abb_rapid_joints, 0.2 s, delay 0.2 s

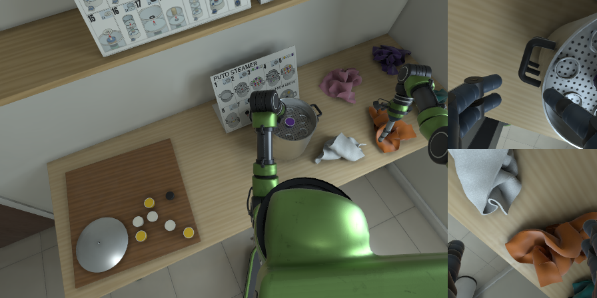R joints -4 58 21 3 -115 4, 695 -172 181, 7 1 -100, 100 0 7, 126, tips 0 -75 146, 12 74 147, -12 74 147. L joints 13 13 109 27 -99 134, 540 285 235, -7 8 -99, 73 -67 -10, 45, tips 0 32 145, 12 -31 146, -12 -31 146. Torso joints 733. Base. Camera 13 306 1131, 41 13 -90, 21 -98 -5
T_ROB_R: MoveAbsJ [-4.0,58.2,21.3,2.9,-115.3,4.3], vmax, fine, tool0;
T_ROB_R: g_MoveTo 126.1;
T_ROB_R: Set_thumb [0.0,-74.9,145.6];
T_ROB_R: Set_index [11.5,73.6,146.7];
T_ROB_R: Set_middle [-11.5,73.6,146.7];
T_ROB_L: MoveAbsJ [12.5,12.7,109.0,27.4,-99.1,134.4], vmax, fine, tool0;
T_ROB_L: g_MoveTo 45.2;
T_ROB_L: Set_thumb [0.0,31.8,145.1];
T_ROB_L: Set_index [11.5,-30.5,146.5];
T_ROB_L: Set_middle [-11.5,-30.5,146.2];
Set_torso [733.0];
Set_base [0.0,0.0,0.0];

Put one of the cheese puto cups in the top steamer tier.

T_ROB_L: MoveAbsJ [27.8,2.9,118.4,30.6,-102.0,128.4], vmax, fine, tool0;
T_ROB_L: g_MoveTo 45.3;
T_ROB_L: Set_thumb [0.0,31.2,145.1];
T_ROB_L: Set_index [11.5,-29.8,146.4];
T_ROB_L: Set_middle [-11.5,-30.7,146.2];
Set_base [0.1,-0.1,0.0];
